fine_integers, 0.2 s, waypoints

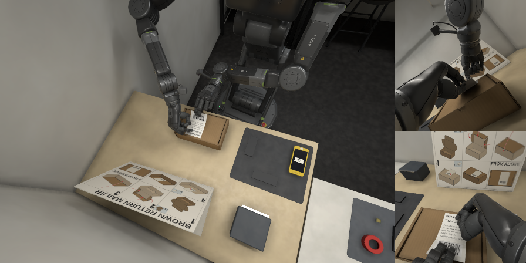R 555 -65 891, -9 58 -81, 100 3 -9, 0, tips 21 44 80, 18 45 123, 6 44 74, -10 40 66, -22 38 60. L 472 -67 901, 80 6 -60, -60 -3 -80, 0, tips 15 -41 124, 24 -53 125, 6 -51 125, -11 -43 56, -22 -41 51. Base. Camera 764 217 1637, -27 -31 -91, -50 86 -14
55500,-6510,89057,-18294,-18366,-4941,0,2057,4402,8021,1769,4516,12322,597,4391,7414,-972,3977,6611,-2214,3850,5991,47217,-6666,90137,-16967,16040,-7953,0,1509,-4140,12402,2386,-5271,12510,594,-5126,12487,-1051,-4260,5597,-2193,-4144,5076,0,0,0

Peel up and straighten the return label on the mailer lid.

55084,-5856,87932,-18306,-18362,-4956,0,2054,4412,8017,1722,4501,12312,598,4391,7407,-974,3977,6602,-2212,3850,5983,47231,-6675,90127,-16958,16045,-7953,0,1552,-5576,11882,2223,-4596,12234,540,-4425,12102,-985,-4208,5571,-2150,-4144,5068,10,-15,2
